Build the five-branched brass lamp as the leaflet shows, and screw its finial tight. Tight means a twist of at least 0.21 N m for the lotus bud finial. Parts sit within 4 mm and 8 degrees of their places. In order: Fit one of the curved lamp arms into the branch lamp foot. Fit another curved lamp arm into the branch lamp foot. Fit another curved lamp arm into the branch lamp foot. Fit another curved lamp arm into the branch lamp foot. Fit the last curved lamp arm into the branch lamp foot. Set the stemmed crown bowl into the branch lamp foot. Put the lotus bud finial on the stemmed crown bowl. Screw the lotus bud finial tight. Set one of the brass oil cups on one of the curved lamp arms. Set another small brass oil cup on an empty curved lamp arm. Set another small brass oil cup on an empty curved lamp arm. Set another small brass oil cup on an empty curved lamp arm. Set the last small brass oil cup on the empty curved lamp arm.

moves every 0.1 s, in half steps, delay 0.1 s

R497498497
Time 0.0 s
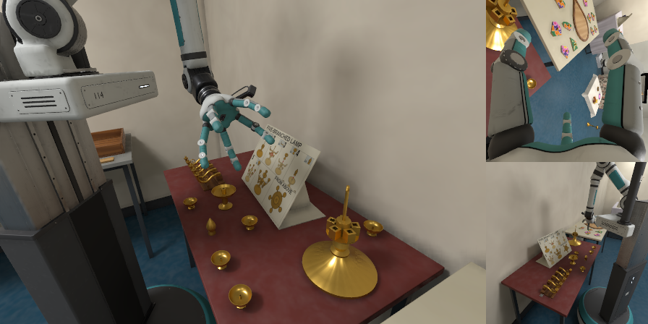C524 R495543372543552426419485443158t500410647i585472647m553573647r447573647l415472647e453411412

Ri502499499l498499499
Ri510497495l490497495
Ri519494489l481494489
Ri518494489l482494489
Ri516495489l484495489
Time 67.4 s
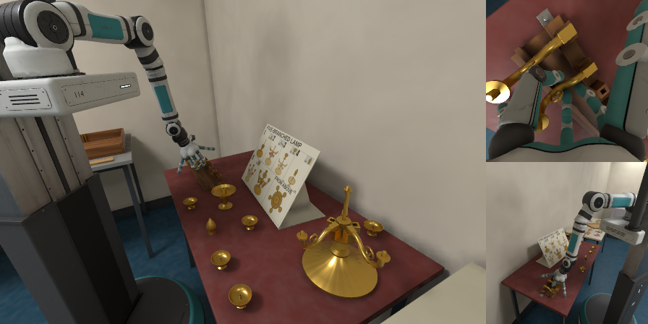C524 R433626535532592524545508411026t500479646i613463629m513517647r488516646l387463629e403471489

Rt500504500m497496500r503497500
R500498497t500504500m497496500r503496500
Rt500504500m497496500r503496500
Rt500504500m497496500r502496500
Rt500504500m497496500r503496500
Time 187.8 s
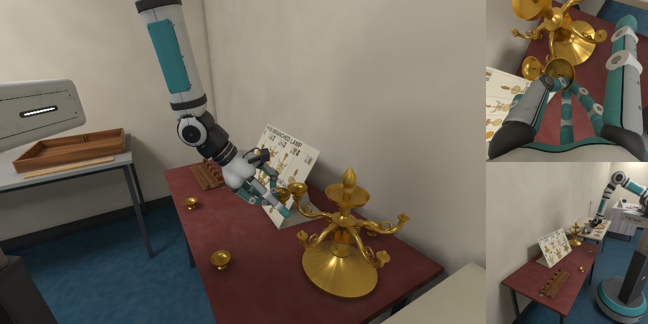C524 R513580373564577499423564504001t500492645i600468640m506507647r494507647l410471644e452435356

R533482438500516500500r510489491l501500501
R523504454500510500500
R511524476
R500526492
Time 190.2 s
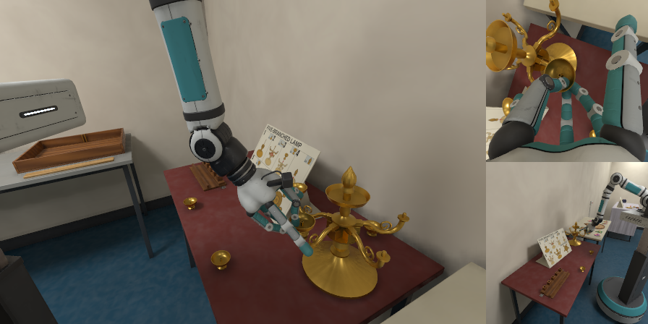C524 R521586353562578493423562512002t500493645i600468640m506507647r494507648l411471645e462437344

R499506499500500500500
R499504499
hold
hold
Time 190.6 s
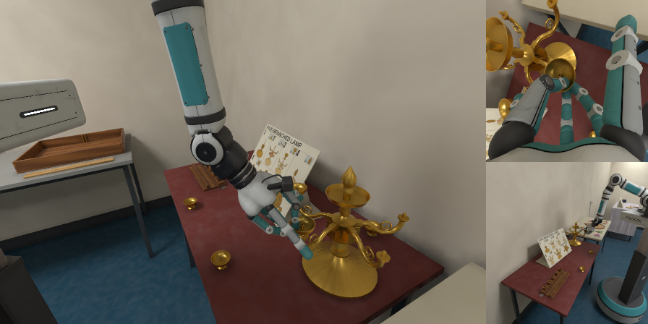C524 R521587353562578493423562512002t500493645i600468640m506507647r494507648l411471645e463439345

hold
Rt500508495m495494495r505495496
Rt500501500m500499500r500499500
Rt500499500m500501500r500501500
hold
Rt500499499m500500499r500501499
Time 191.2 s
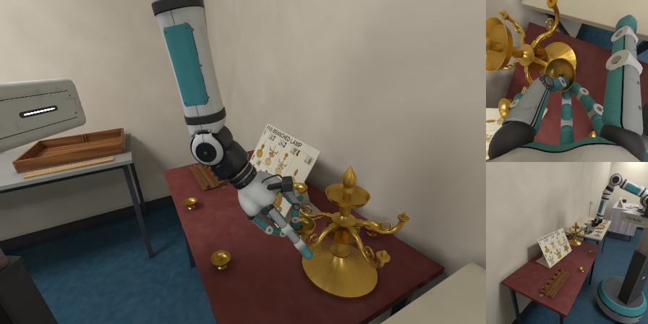C524 R521587353562578493423562512005t500491646i600468640m507509648r493509648l411471645e463439345

Rm500501499r500501499
Rt500496499m502503499r498503499
Rt500496500m502503500
Ri503499498r498503500l494498497
Rt500499501i506498495r499502500l487496492
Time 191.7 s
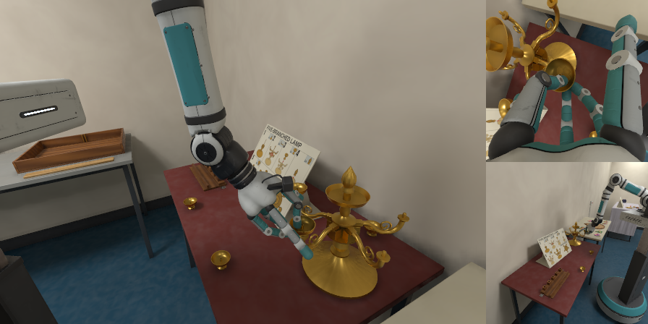C524 R521587353562578493423562512011t500488645i600468640m508511647r491511647l411471645e463439345

Rt500499501i508497493r500501500l487496492
Ri505498496l489497493
Rt500499501l494498496
Ri504499497
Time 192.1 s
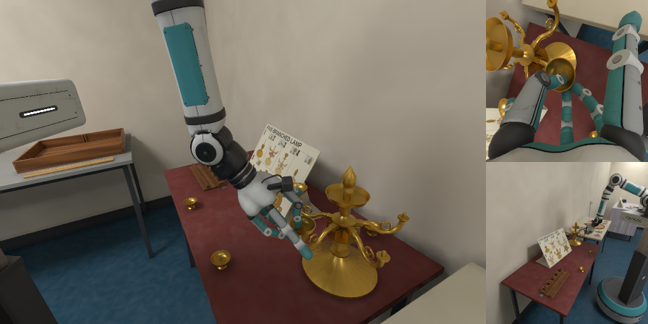C524 R521587353562578493423562512013t500487646i603467637m509512647r491512647l397467638e463439345

Ri504499497
R493494498t500499501
R484482501
R472466501i502499498l498499498
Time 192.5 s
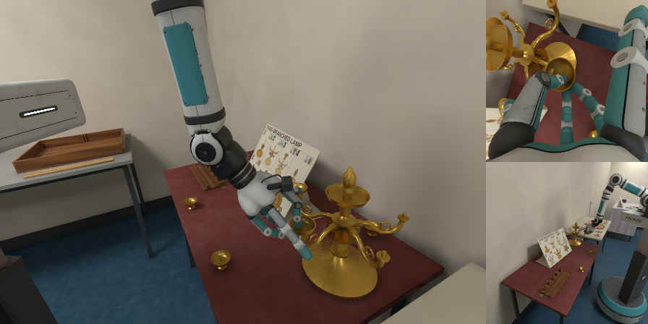C524 R521587353562578493423562512014t500486646i607465634m509512647r491513647l395466636e463439345

R456452502i504499497l496499496
R433464507500496500500l494498495
R407492514499490499500i504499496r501499500
R390522519499484499500i503499497l496499497
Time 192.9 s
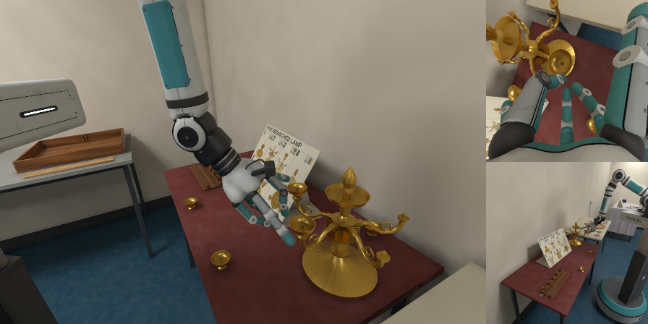C524 R511579354562578494423562511014t500486647i610465632m509512647r491513647l391465633e456430346

R386544520499478496500
R389560520499478496500
R393568522500478497500
R398572522500476497500
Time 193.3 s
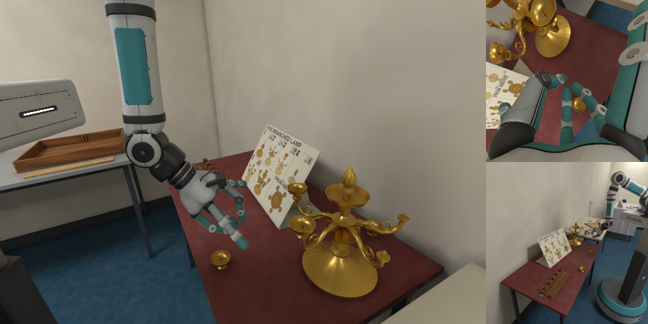C524 R487588360564577502423564499013t500486647i612464630m509512647r491512647l388464630e449438361

R406576521500476497500
R415578520500480497500
R428576519500482497500
R448572517500484497500
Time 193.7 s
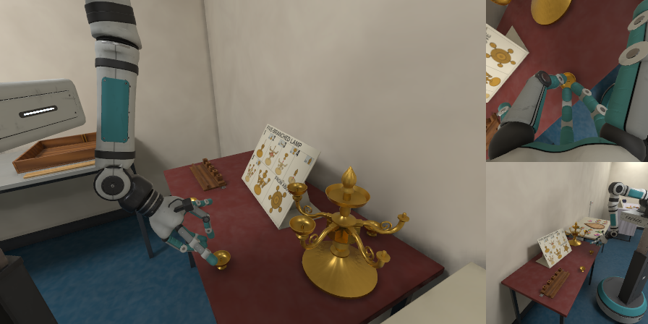C524 R467605365565575512426566486013t500486647i612464630m509512647r491512647l388464630e437459378

R471566516500488500500
R491554514
R509540510
R515524505500498500500
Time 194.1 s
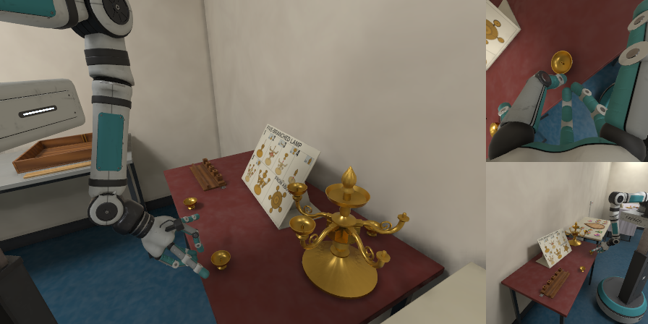C524 R460619369565574518429567480013t500486647i612464630m509512647r491512647l388464630e429475383

R510510502
R503502500
hold
hold
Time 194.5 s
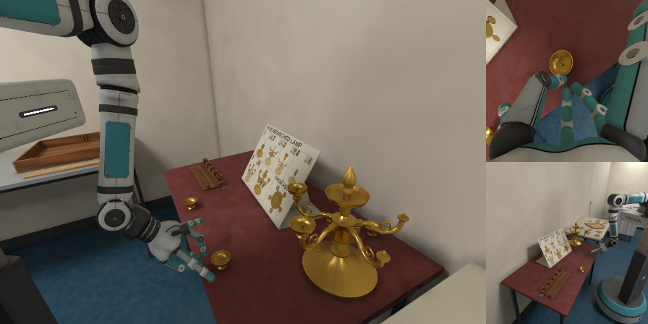C524 R462623370565574518429567479013t500486647i612464630m509512647r491512647l388464630e432478382

R508508500
R517518504
R522526504
R527530506501500501500
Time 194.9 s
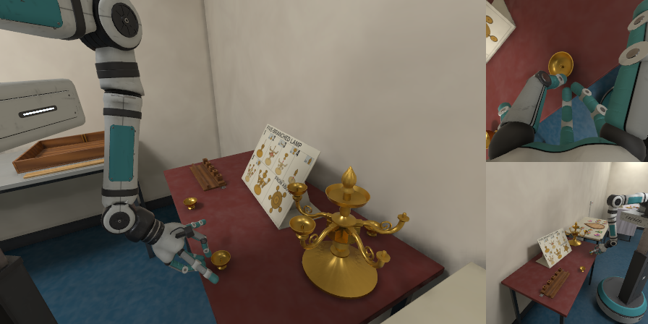C524 R464626371565574518429567479013t500486647i612464630m509512647r491512647l388464630e434480381

R524526505
R517518504
R508510503
hold
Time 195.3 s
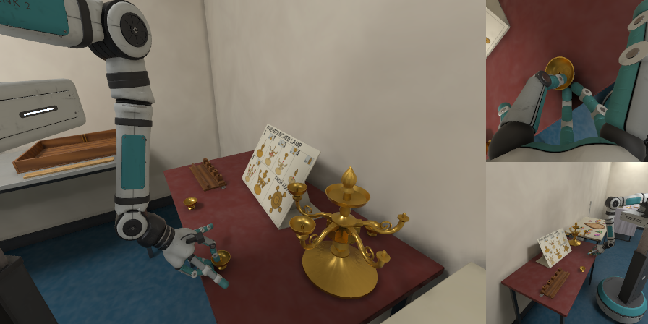C524 R469631373564574518428567480013t500486647i612464630m509512647r491512647l388464630e438485379

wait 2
Rt500504500m497496500r503496500
Rt500505500m496495500r504495500
Rt500506499m496495499r504495499
Rt500506500m495494501r505494502
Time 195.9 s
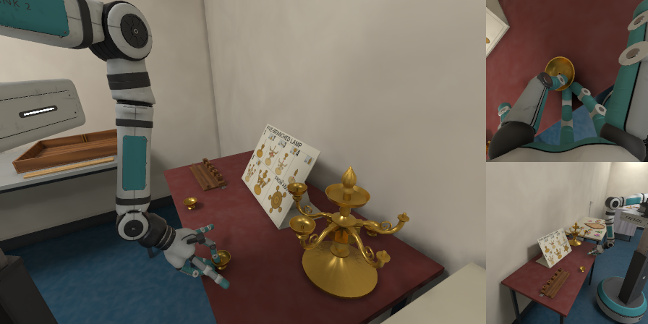C524 R469631373564574518428567480008t500489647i612464630m508510648r493509648l388464630e439485378

R499492499t500503498m494493500r505494500
R499478499t500509494i497501503m493492493r506492492l501500501
R503458497t500514490i494502505m490488488r510487486l505501504
R510436496500502500500t500517489m490488487r511488486l507502506
